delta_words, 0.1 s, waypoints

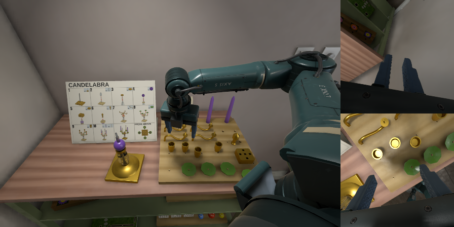R 40 375 386, 11 98 16, 94 -5 -32, 76. L -493 329 -12, -22 94 28, -80 0 -61, 20. Base. Head -35 37. Camera 564, 0 61 80, 100 0 0

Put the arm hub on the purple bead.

R right 147 down 41 away 9 tipnear 6 ccw 10 tipleft 2 L down 1 tipright 1 B500500500 E503501
